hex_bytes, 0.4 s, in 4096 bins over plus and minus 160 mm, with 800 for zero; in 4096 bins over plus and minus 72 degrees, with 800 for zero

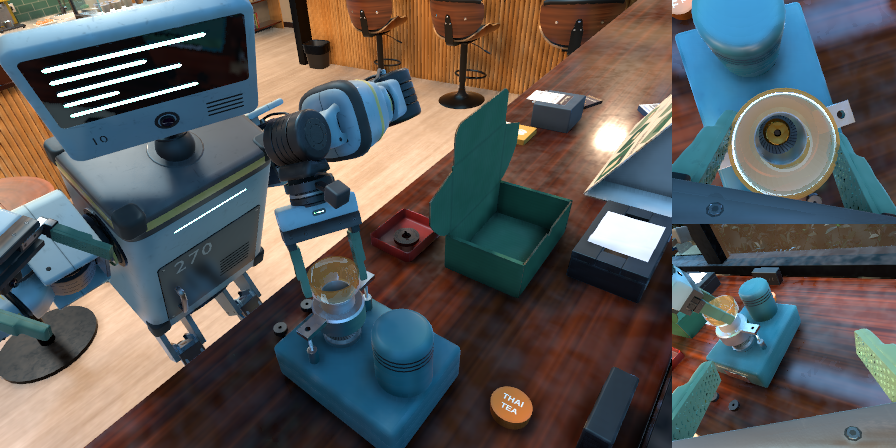R -347 328 365, 89 42 -15, -19 7 -98, 110. L -57 450 465, 13 90 -41, -95 0 -31, 73. Base. Camera 650, -7 60 80, 99 12 0

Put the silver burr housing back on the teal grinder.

8008008008008008000007C580B8688008008006B3800800800
